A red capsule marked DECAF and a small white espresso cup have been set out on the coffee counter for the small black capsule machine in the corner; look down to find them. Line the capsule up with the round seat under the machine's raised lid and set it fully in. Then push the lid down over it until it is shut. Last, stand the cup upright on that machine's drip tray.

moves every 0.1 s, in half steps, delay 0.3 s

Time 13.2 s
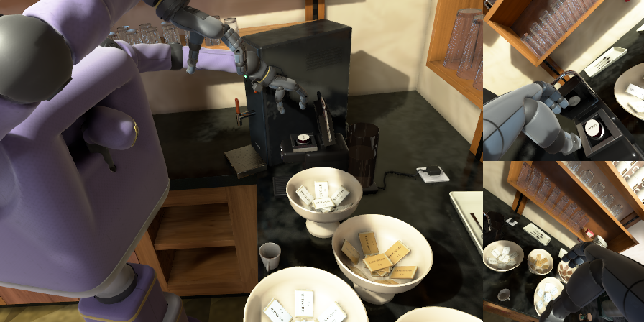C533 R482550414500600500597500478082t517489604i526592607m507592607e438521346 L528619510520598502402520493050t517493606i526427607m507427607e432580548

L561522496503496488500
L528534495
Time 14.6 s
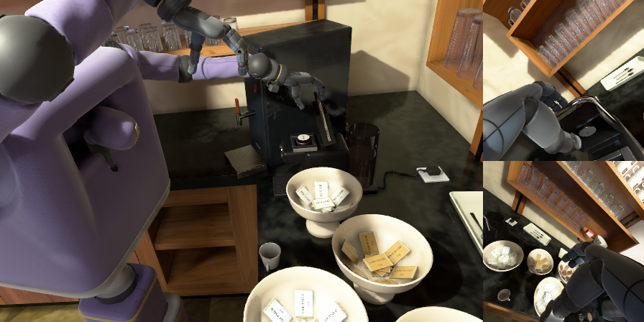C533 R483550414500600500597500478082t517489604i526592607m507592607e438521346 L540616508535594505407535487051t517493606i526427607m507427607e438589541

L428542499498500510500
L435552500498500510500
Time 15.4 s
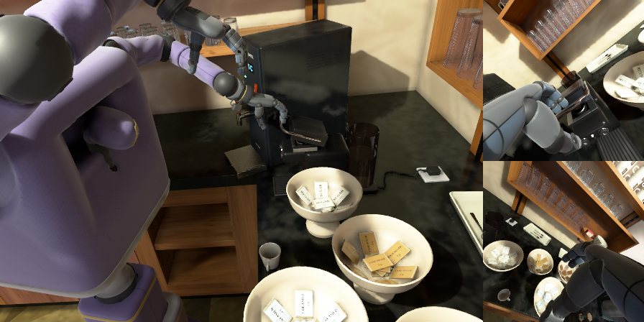C533 R483550414500600500597500478082t517489604i526592607m507592607e438521346 L510634508523597503404523487051t517493606i526427607m507427607e423574553

L494522498
L494524498
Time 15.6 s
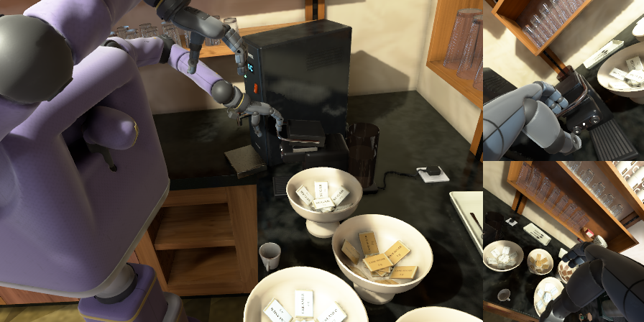C533 R483550414500600500597500478082t517489604i526592607m507592607e438521346 L507641508521598502403521487050t517493606i526427607m507427607e423576553

L494530499m500501500
L494536499
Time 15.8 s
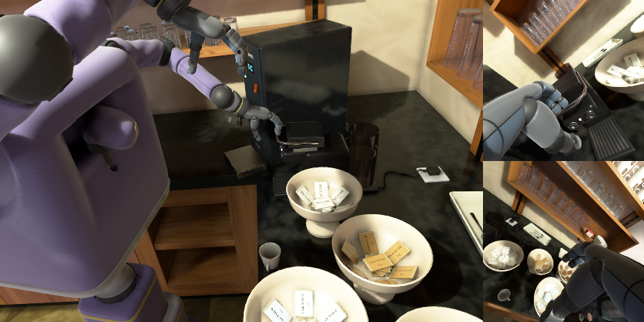C533 R483550414500600500597500478082t517489604i526592607m507592607e438521346 L506644509521598502403521487050t517493606i526427607m507427607e422578552

L494542499
L494534499t500499500
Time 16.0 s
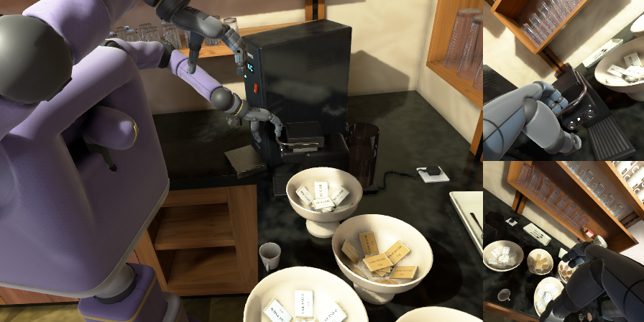C533 R482550414500600500597500478082t517489604i526592607m507592607e438521346 L506645508523597503404523487051t517493606i526427606m507427606e422580552

hold
Li500501502
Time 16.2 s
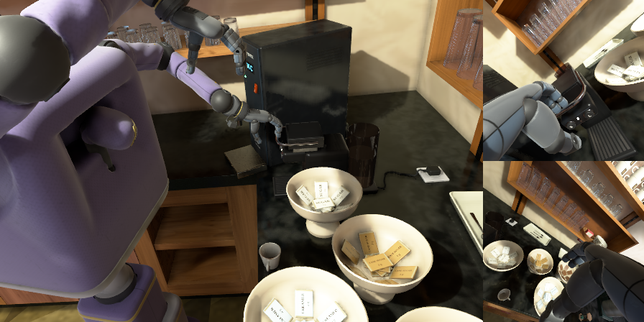C533 R482550413500600500597500478082t517489604i526592607m507592607e438521346 L506647508524597503404524487050t517493606i526427606m507427606e422581552

Lm500503502
L489514500499500508500t500508500i500497501m500498501
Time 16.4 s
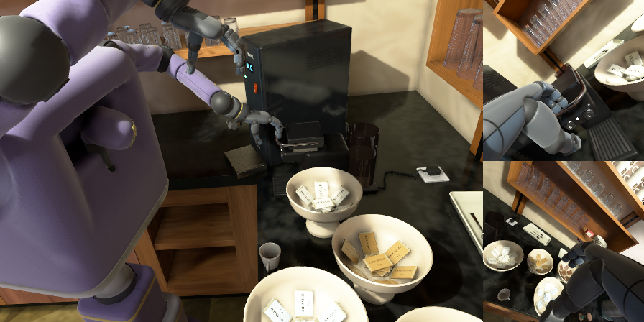C533 R482550413500600500597500478082t517489604i526592607m507592607e438521346 L507647508525597503404525487051t517493606i526427605m507427605e421582551

L491480496t500515500i500490500m500489501
R489494495 L490460487499500502500m500487499
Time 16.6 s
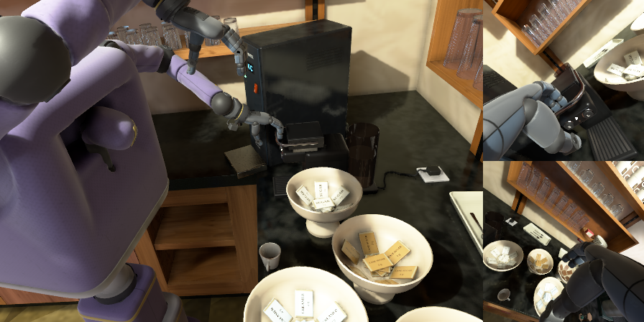C533 R483550413500600500597500478082t517489604i526592607m507592607e438521346 L507649508524597503404524487055t517493606i526422606m507422606e421583551

L478458460494498499500i500494499m500490499
L460474432485494500500m500497499
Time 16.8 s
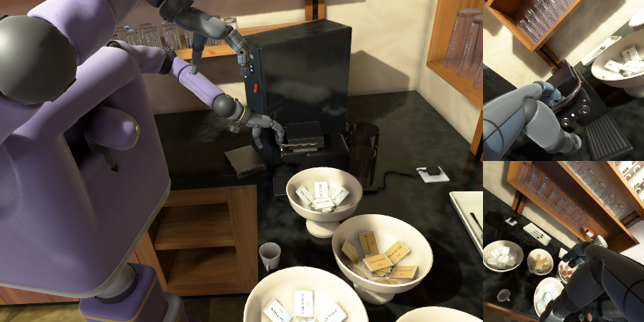C533 R484551414500600500597500478082t517489604i526592607m507592607e438521346 L507651508522598503403522487056t517494606i526422607m507422607e421584551

R499500497 L451494418478492499500
L451510411473490497500m500501500e490556483
